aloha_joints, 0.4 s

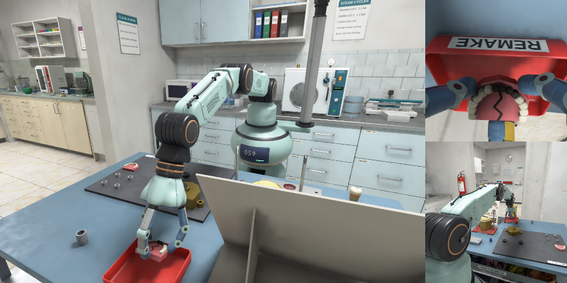R joints 3 68 38 1 44 -69, 795 -38 906, 42 -2 -91, 37 92 15, 45, tips 0 -29 146, 28 15 146, -27 16 146. Torso joints 308. Base. Camera 1071 222 1262, -86 -39 -32, -41 91 0
[0.048, 1.189, 0.667, 0.010, 0.764, -1.209, 0.32, 0.000, -0.029, 0.146, 0.028, 0.015, 0.146, -0.027, 0.016, 0.146, 0.308, 0.000, 0.000, 0.000]

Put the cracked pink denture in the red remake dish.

[0.048, 1.236, 0.636, 0.010, 0.754, -1.206, 0.21, 0.000, -0.023, 0.145, 0.019, 0.011, 0.144, -0.018, 0.011, 0.143, 0.309, 0.000, 0.000, 0.000]
